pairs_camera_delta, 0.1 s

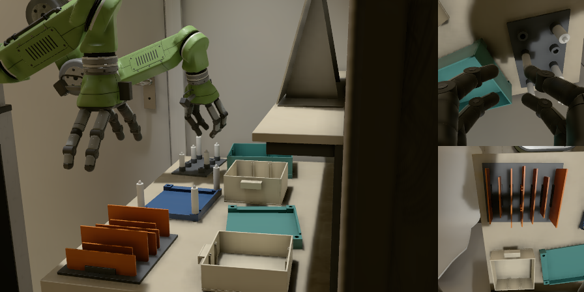R -199 19 917, 2 97 25, 23 -25 94, 126, tips 18 -101 127, 18 102 129, -18 102 129, -18 -102 129. L -29 -47 1448, 17 86 49, -84 -13 53, 27, tips 18 22 147, 18 -22 147, -18 -21 147, -18 21 146. Base. Camera 447, -2 -97 -25

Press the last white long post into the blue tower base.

R: position x=+0 y=+0 z=+0 thumb thumb_x=+0 thumb_y=+0 thumb_z=-1 index index_x=+0 index_y=+1 index_z=-1 middle middle_x=+0 middle_y=+1 middle_z=-1 ring ring_x=+0 ring_y=-1 ring_z=-1 | L: position x=-11 y=-10 z=+51 rotation rx=+0.7 ry=-8.8 rz=-2.3 grip=+1 thumb thumb_x=+0 thumb_y=+0 thumb_z=+0 index index_x=+0 index_y=+0 index_z=+0 middle middle_x=+0 middle_y=+0 middle_z=+0 ring ring_x=+0 ring_y=-1 ring_z=+0 | base forward=+0 left=+0 turn_left=+0.0
